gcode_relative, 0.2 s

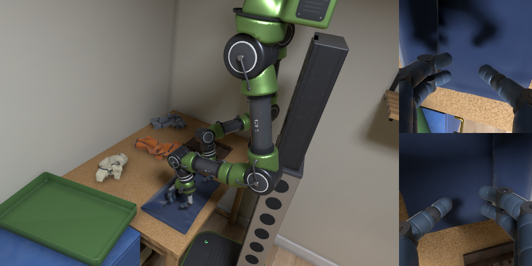R 232 -25 65, 24 -3 -97, 96 -13 24, 32, tips 0 -25 145, 12 24 146, -12 25 146. L 258 181 65, 24 -3 -97, -96 13 -24, 32, tips 0 25 145, 12 -24 146, -12 -24 146. Base. Camera -36 956 939, 25 -81 -52, -92 -37 13

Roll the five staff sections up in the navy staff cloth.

T1 G91 G1 X-19.9 Y2.3 Z-5.5 A0.7 B3.6 C0.0 S27.7
T1 M100 (thumb) 0.0 1.3 -0.1
T1 M100 (middle) 0.0 -1.2 0.0
T2 G91 G1 X-23.5 Y3.1 Z-5.5 A0.6 B3.5 C0.0 S27.9
T2 M100 (index) 0.0 1.2 -0.1
